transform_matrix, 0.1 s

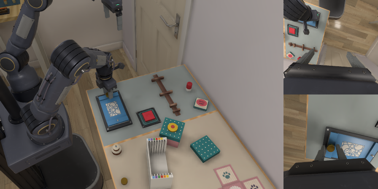R 386 -122 889, 0 0 -100, 11 -99 0, 36. L 521 20 1177, 0 0 -100, 0 100 0, 110. Base. Camera 101 -877 1794, 35 55 -76, 84 -54 0
right matrix: 0.994 0.106 -0.001 0.386 0.106 -0.994 -0.001 -0.122 -0.001 0.001 -1.000 0.889; gripper: 0.036
left matrix: -1.000 0.000 -0.002 0.521 0.000 1.000 0.001 0.020 0.002 0.001 -1.000 1.177; gripper: 0.110
base: 0.000 0.000 0.000

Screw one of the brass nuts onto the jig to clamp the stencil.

right matrix: 0.994 0.106 -0.002 0.387 0.106 -0.994 0.000 -0.122 -0.002 0.000 -1.000 0.889; gripper: 0.000
left matrix: -1.000 0.000 -0.001 0.521 0.000 1.000 0.001 0.020 0.001 0.001 -1.000 1.177
